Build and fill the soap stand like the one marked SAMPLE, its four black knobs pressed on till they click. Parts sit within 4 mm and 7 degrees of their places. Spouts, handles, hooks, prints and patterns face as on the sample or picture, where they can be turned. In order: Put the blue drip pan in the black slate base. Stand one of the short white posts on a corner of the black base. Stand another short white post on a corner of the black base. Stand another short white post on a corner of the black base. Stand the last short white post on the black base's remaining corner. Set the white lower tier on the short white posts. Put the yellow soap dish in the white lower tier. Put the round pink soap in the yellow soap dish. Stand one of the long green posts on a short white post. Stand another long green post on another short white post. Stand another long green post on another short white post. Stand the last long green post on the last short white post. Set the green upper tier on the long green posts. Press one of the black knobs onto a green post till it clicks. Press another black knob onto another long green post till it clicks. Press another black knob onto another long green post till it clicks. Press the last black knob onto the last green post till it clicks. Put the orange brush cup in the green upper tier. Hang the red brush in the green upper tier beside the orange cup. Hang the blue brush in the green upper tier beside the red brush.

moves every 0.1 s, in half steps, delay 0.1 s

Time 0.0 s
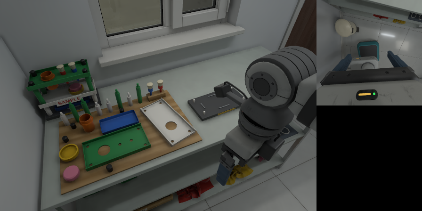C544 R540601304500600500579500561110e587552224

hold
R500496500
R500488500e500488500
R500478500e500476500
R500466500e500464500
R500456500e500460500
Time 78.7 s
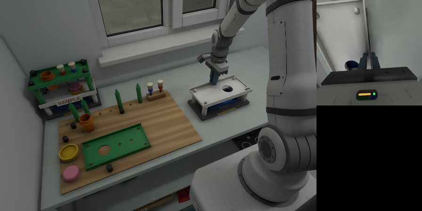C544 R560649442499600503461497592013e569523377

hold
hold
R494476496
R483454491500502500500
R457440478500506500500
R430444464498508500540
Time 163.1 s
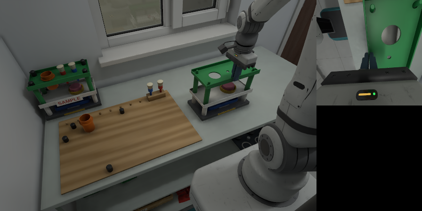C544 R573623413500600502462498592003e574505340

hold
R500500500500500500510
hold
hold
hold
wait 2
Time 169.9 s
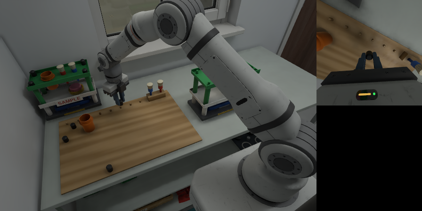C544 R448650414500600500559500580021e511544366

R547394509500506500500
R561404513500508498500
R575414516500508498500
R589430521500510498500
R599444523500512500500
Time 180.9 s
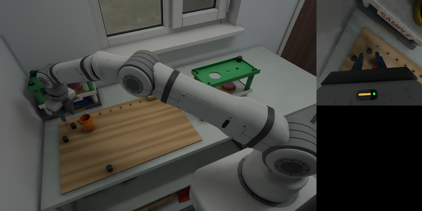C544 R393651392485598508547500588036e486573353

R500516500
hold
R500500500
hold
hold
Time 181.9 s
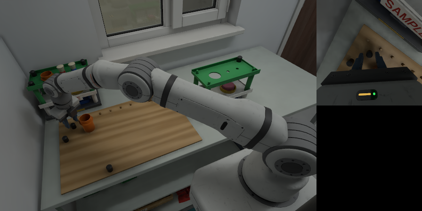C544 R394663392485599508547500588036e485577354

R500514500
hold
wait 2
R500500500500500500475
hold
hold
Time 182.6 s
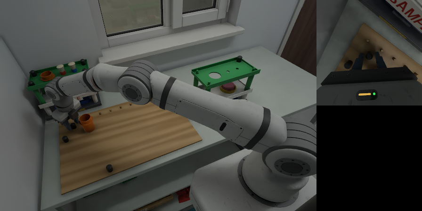C544 R394666392485599508547500588036e485580354

hold
hold
hold
R500494500
R500484500
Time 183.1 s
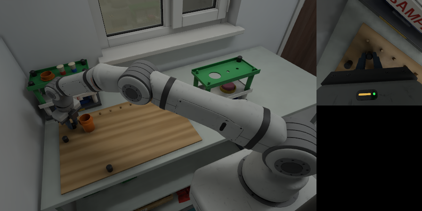C544 R394666392485599508547500588021e485580354

R502464500
R506438500500502500500
R518414503500504500500
R536402508500506500500
R557402513498508500500
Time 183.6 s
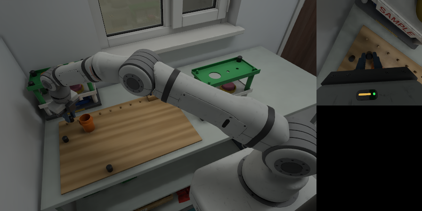C544 R395655392485599508548500588021e487572354

R575410518498510500500
R591424521500512500500
R601438522500514498500
R607452522500514498500
R609462524500516498500
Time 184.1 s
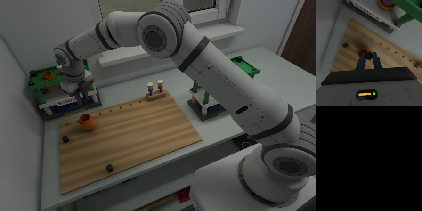C544 R417632398485598510557500582021e502544353

R614470526500516498500
R616474526500516498500
R616478526500516500500
R614478526500516500500
R614476526500516498500
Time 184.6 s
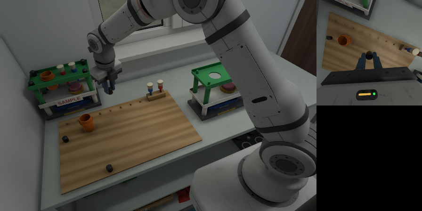C544 R446625405487598512568501574021e521526352

R616478526500516498500
R616478526500516498500
R615478524500516500500
R613476524500518500500
R614476526500518498500
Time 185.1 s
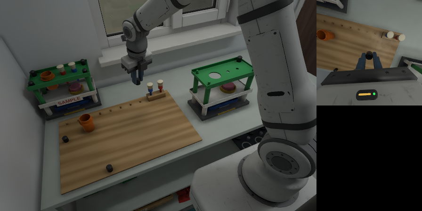C544 R475620412488598513577501563021e538516350

R614478526500516498500
R616478526500516498500
R616478526500516500500
R616478526500516498500
R614482526500516498500
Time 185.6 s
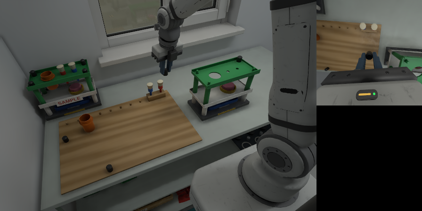C544 R504614419490598515586501551021e554509346

R614486526500516498500
R612492526500516500500
R604498524500516500500
R579508518500512498500
R547516511500506498500
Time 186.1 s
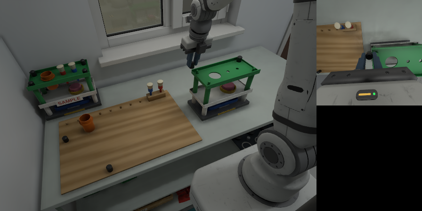C544 R532612426492599515592501539021e564507343

R520516505
R508508502500502500500
hold
hold
hold
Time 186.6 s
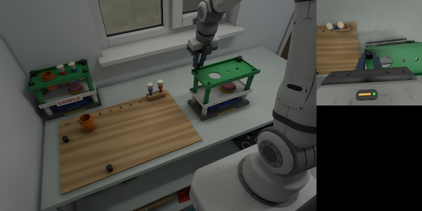C544 R536614427493599515593501537021e566507344

hold
R498502500
R498506500
R500510500
R500512498
R500512498
R500512500
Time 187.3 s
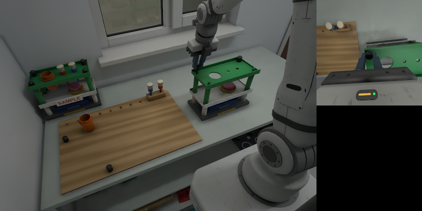C544 R536616427493599515593501537021e565507345

R500512500
R500512500
R500512500
R500512500
R500512500
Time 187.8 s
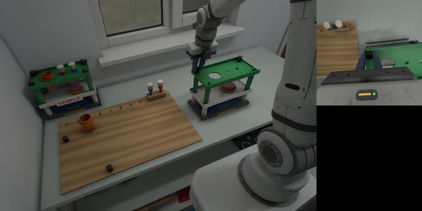C544 R536619427493599515593501537021e565508346

R500512500
R500516500
R500520500
R500524500
R500528498
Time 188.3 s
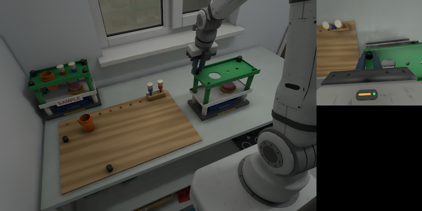C544 R536620427493598516593500537021e564508347

R500532498
R500536498
R500500502498500500500
hold
hold
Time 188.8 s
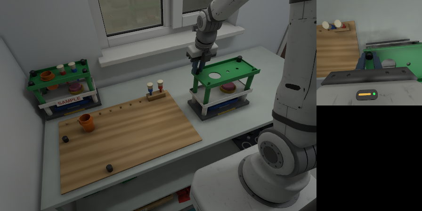C544 R536621427493598516593501537021e565508347

hold
hold
R500500500500500498500
R500500498
R500496498
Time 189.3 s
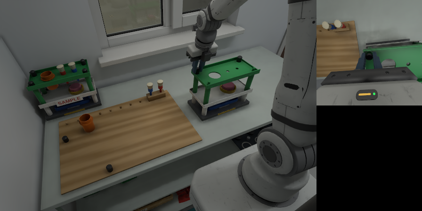C544 R536621427493598516593501537021e564508347

hold
R502496500498500498500
hold
R500498500
hold
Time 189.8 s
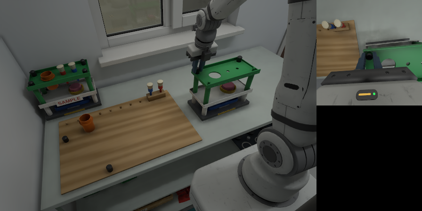C544 R536621427494599515593500537021e564508347

R500498498500500500511
hold
hold
hold
hold
hold
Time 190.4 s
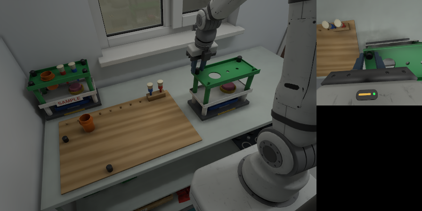C544 R536621427494599515593500537032e564508347

R500478500
R494456494500498500500
R475444475500492500500
R453452455498486498504
R434476438496480498500
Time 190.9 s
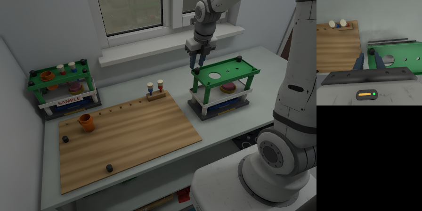C544 R533612424493599515592500540032e565506342

R422502428496476498500
R418518424496474498500
R418524422496474498500
R420524422496474498500
R420524422496476498500
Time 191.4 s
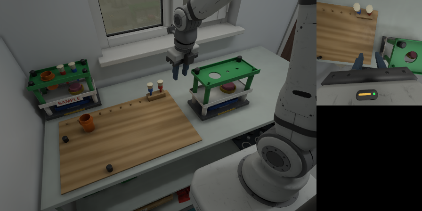C544 R513614405493599510581499559036e563505335

R418524424496476498500
R418526424496474498500
R418526424496474498500
R418526422496474498500
R418526422496476498500
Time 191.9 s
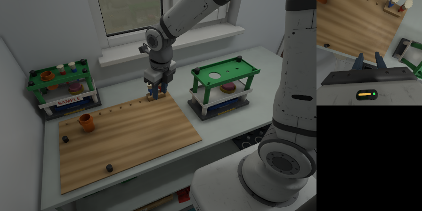C544 R493620385494600506566499575036e555506334

R418526424496476498500
R418524424496474498500
R418524424498474498500
R420524424498474498500
R420526424498476496500
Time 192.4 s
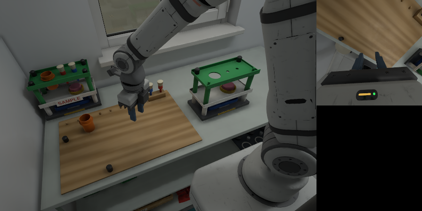C544 R475626367496600503550499587036e543509333

R418526424496476496500
R418528426496476496500
R424538430498476498500
R430552436498478498500
R445576447498482498500
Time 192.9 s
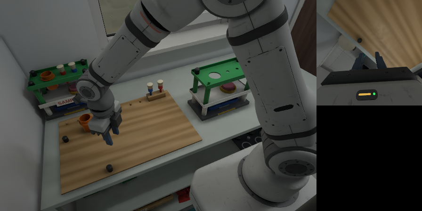C544 R453634346499600501528499596036e526516329

R460592462498488500500
R479596479500492500500
R492586492
R498562498
R500538500
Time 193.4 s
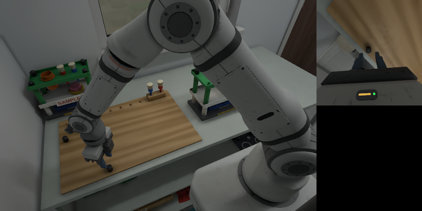C544 R446656339501600500520499598036e509528328

hold
R500504500
R500500500
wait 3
R500516498
R502530496498502500500
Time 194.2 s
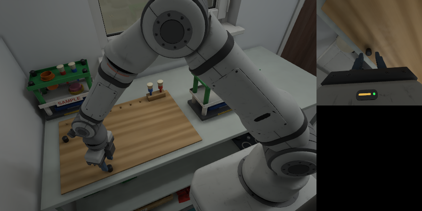C544 R446660339500600500520500598036e506531329

R502536496
R502528498
R500516500
hold
hold
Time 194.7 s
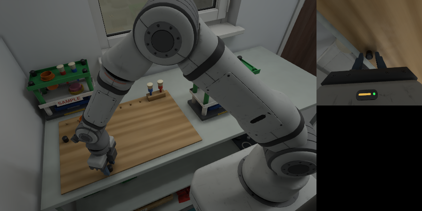C544 R446667338500600499521500598036e503534329

hold
hold
R500500500500500500475
hold
hold
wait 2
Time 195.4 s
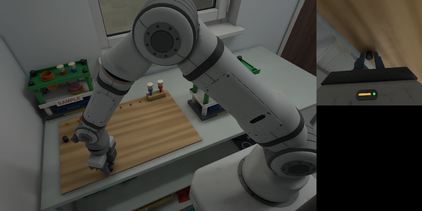C544 R446667338500600499521500598029e503534329

hold
R502498500
R500490500
R500476500
R502450500
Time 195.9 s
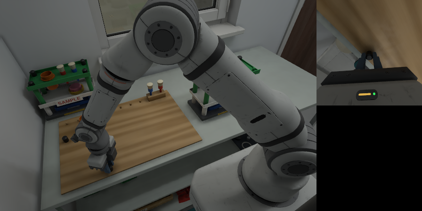C544 R446665338500600499521500598021e503534329

R504426502
R510402505500502500500
R519390511500504500500
R533388518500506500500
R545394526500508500500
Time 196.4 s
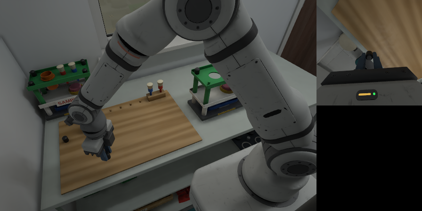C544 R449643340499600500523501597021e515523328

R560406535500510498500
R572416540500512498500
R585434547500516498500
R593448551502518500500
R599466555502518500500
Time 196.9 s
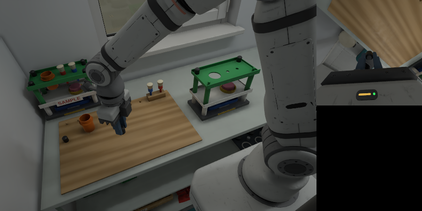C544 R466622350500600499534501594021e537511328

R601478556500518498500
R603486558500520498500
R604490560500520498500
R605492558502520500500
R605492558502520498500
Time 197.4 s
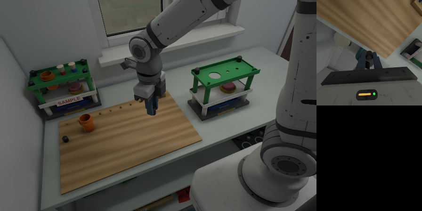C544 R489617364500600499547501588021e556505327

R606492560500518498500
R604492560500518498500
R604494560500520498500
R605492558502520498500
R606492560502520498500
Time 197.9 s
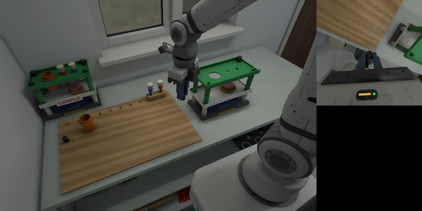C544 R518615380500600499563501578021e568503324

R606492560502520498500
R606494560500518498500
R604492560500518498500
R606492560500520498500
R606492562502520498500
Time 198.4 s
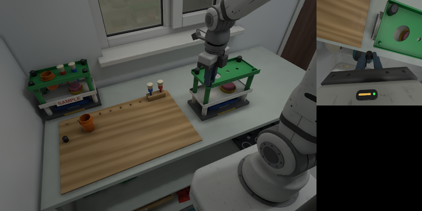C544 R545612396500600499575501566021e572503323

R606494562502520498500
R604492562502520498500
R606494560500520500500
R606496560500518500500
R606498562500518498500
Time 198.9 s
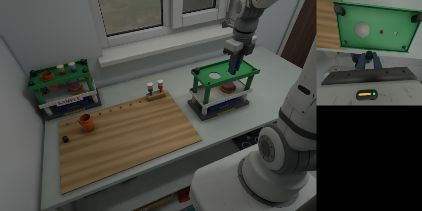C544 R571611411499600499585501552021e574504331

R604502562500518498500
R597510557500518498500
R587518549502516498500
R560522535502512498500
R531522520
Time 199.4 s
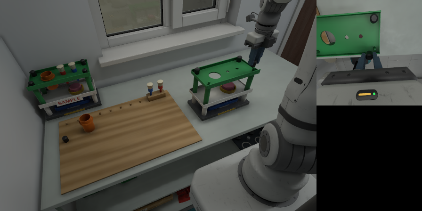C544 R593612424500600499592501540021e580507345

R510514507
hold
hold
hold
R500500502
hold
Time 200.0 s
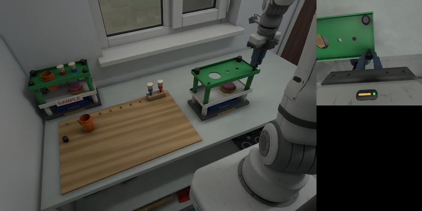C544 R597615427500600500593500538021e581508349

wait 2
R500502500
R500506502
R500508504
R500510504
R500510502
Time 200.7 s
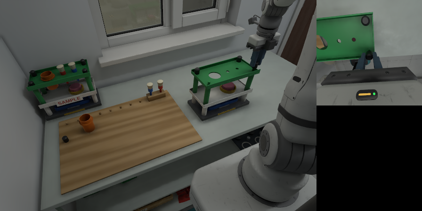C544 R597616428500600500593500538021e582509350

R500512500
R500512498
R500512498
R500512500
R500512500
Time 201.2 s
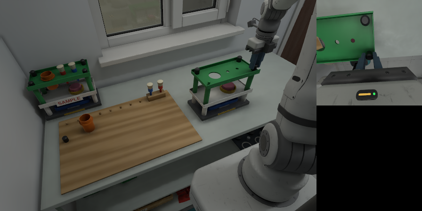C544 R597619428500600500593500538021e582509351

R500512500
R500512500
R500514500
R500518500498500500500
R500522500
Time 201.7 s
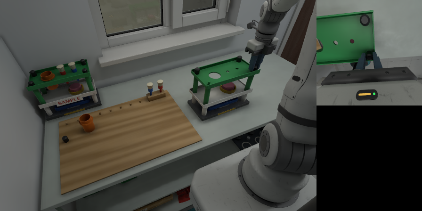C544 R597621428500600500593500538021e582509352

R498528500
R498532500
R500534500
R500534500
R500500502
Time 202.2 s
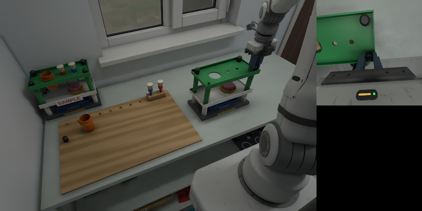C544 R597622428501600500593499538021e582510354

R498500500
hold
hold
R500500500
hold
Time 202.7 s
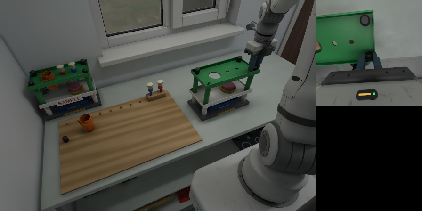C544 R597622428501600500593499538021e582510353

hold
R500498498
R500496498
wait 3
R500498500500500502511
hold
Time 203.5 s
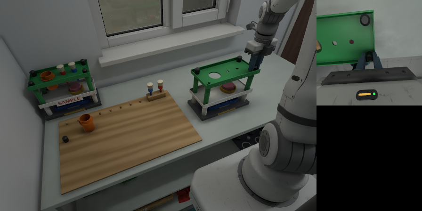C544 R597622428501600499593499538021e582510353

hold
hold
hold
hold
R498476498
R490452497
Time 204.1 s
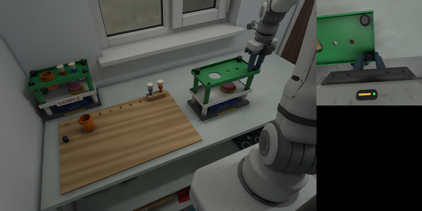C544 R597621428500600499593500538032e582510353

R459440490502496500500
R429450482502492500504
R403472477502488502500
R390494474502486502500
R384510474502486502500
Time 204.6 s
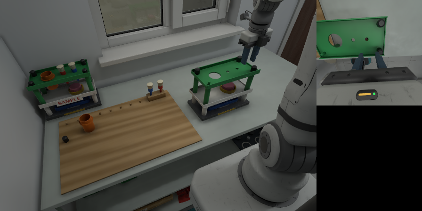C544 R584610424500600501591500542036e577506343

R382516472502486502500
R382516470502488502500
R384516470502488504500
R382516472502486504500
R382516472502486504500
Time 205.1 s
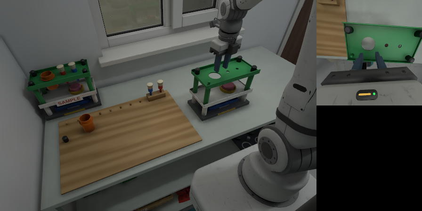C544 R555613417499600503585499552036e571505338

R382516474502486502500
R384516472502486502500
R382516472502486504500
R382516474502486504500
R382516474502486504500
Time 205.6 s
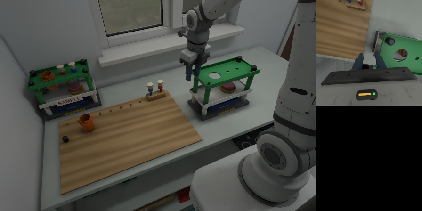C544 R528617409498600504579499562036e563506339

R382516474502486504500
R382516472502486504500
R382516472500488504500
R380516473500488504500
R380516475502486504500
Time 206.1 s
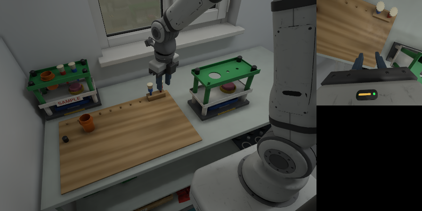C544 R496621401495600506570500571036e551509342

R382516472502486504500
R382516472502486504500
R382516474502486504500
R382516474502486504500
R382516472500486502500
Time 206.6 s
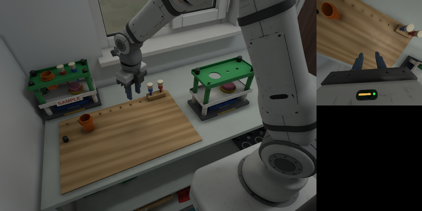C544 R466625393492599507561500579036e535515345

R382516472500486502500
R382516472502486504500
R382516472502486504500
R382516472502486504500
R382516474502488504500
